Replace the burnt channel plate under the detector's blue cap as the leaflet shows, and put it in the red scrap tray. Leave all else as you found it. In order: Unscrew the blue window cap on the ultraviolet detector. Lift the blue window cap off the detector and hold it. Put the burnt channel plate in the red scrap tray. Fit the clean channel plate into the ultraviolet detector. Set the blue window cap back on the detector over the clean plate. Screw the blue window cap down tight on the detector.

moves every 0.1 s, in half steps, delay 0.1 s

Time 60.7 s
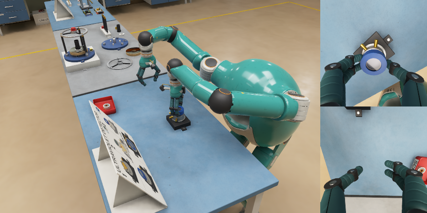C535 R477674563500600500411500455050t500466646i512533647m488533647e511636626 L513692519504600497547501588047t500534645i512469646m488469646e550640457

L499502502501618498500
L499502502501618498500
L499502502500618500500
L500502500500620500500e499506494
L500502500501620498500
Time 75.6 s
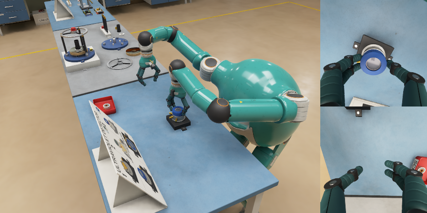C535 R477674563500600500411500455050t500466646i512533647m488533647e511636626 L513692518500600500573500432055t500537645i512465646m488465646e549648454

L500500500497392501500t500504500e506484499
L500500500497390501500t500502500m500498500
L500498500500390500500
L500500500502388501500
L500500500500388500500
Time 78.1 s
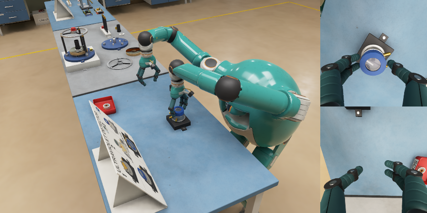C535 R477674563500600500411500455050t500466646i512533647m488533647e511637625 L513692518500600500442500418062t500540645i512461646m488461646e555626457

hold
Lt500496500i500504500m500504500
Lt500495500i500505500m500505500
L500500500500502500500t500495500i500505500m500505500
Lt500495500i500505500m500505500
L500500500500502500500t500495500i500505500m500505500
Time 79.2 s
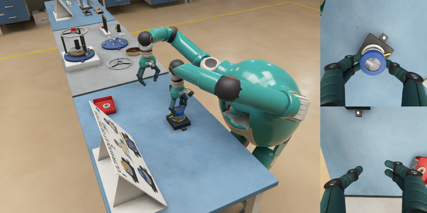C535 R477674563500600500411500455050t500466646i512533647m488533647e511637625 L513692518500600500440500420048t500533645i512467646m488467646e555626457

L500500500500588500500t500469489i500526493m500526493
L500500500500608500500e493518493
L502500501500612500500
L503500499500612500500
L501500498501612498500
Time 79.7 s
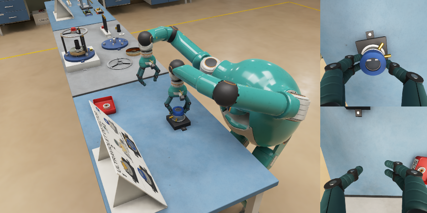C535 R477674563500600500411500455050t500466646i512533647m488533647e511636626 L512692518500600500400500492047t500532645i512468646m488468646e553630455

L501500498500612500500
L501500498500612500500
L501500498500612500500
L501500498500612500500
L502500497500612500500
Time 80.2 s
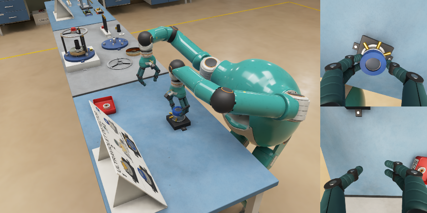C535 R477674563500600500411500455050t500466646i512533647m488533647e511636626 L513692519500600500442500581047t500533645i512468646m488468646e551636454

L501500496498612499500
L501500496498612499500
L499500497500612500500
L499500497501612498500
L499500497500612500500
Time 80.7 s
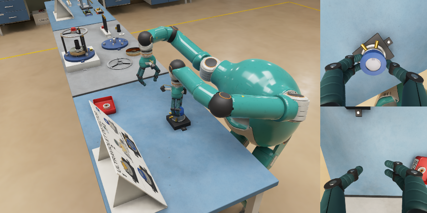C535 R477674563500600500411500455050t500466646i512533647m488533647e511636626 L513692519500600500549500587047t500533645i512468646m488468646e550642454

L499500497500610500500e498508499
L498500496500608500500
L498500496500592500500
L498500496500574500500
L498500496498564499500
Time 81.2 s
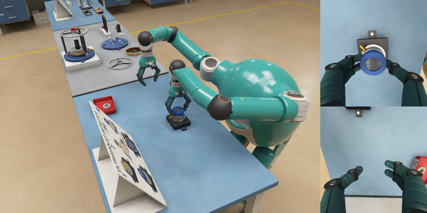C535 R477674563500600500411500455050t500466646i512533647m488533647e511636626 L513692519500600500599500516047t500533645i512468646m488468646e549645454

L498500496498562499500
L498500496500562500500
L498500496500558500500
L497500498500538500500
hold
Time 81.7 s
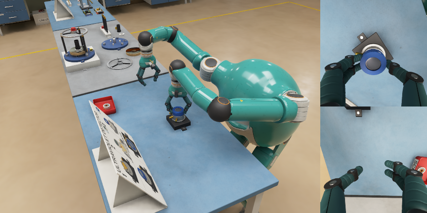C535 R477674563500600500411500455050t500466646i512533647m488533647e511636626 L513692518500600500596500470047t500533645i512468646m488469646e549646454

L498500499500506500500
hold
Lt500475492i500519495m500518495
Lt500491498i500507499m500506499
Lt500501500i500499500m500499500
Lt500502500i500498500m500498500
Lt500502500i500497500m500497500
Lt500503500i500496500m500496500
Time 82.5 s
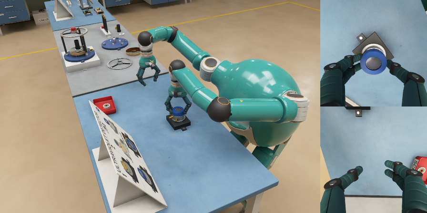C535 R477674563500600500411500455050t500466646i512533647m488533647e511636626 L513692518500600500595500467052t500536645i512466647m488468646e549646454

Lt500508500i500492500m500491500
Lt500508500
Lt500504500
hold
L502498501
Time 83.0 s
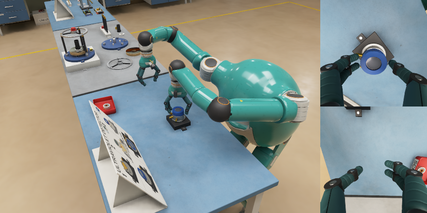C535 R477674563500600500411500455050t500466646i512533647m488533647e511636626 L513692518500600500594500467068t500544645i512458647m488459646e549646454

L502488501
L500472500
L501452496e508462503
L507440490e516444494
L520436470e522446474
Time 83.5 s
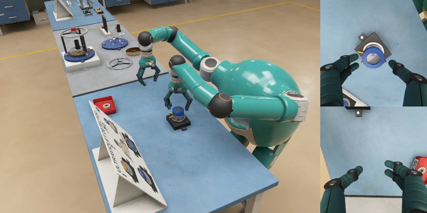C535 R477674563500600500411500455050t500466646i512533647m488533647e511636626 L513685518500600500594500466068t500543645i512458647m488458646e550642454

L534438448e530448450
L543444430e541446434
L548450424
L547458428e545472431
L543464435e549462444
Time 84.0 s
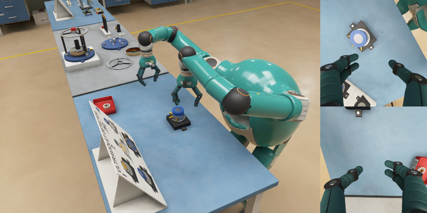C535 R477674563500600500411500455050t500466646i512533647m488533647e511636626 L524669500499600500594501467068t500543645i512458647m488458646e561627437

L532474451e541468460
L520484470
L509494487
hold
hold
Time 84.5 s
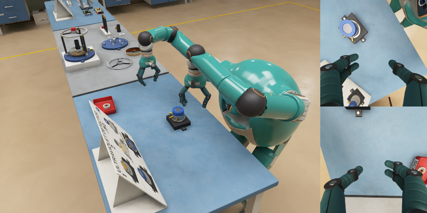C535 R477674563500600500411500455050t500466646i512533647m488533647e511636626 L529665493500600500594500466068t500543645i512458647m488458646e567623430

hold
hold
hold
hold
hold
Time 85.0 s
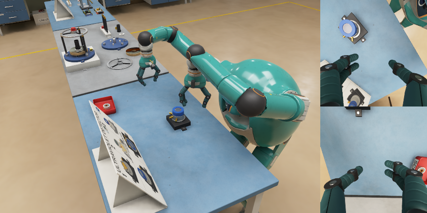C535 R477674563500600500411500455050t500466646i512533647m488533647e511636626 L529665493500600500594500467068t500543645i512458647m488458646e567623430

hold
hold
hold
hold
hold
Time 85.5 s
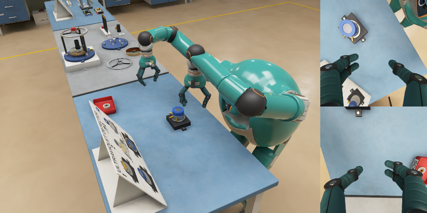C535 R477674563500600500411500455050t500466646i512533647m488533647e511636626 L529665493500600500594500467068t500543645i512458647m488458646e567623430

done
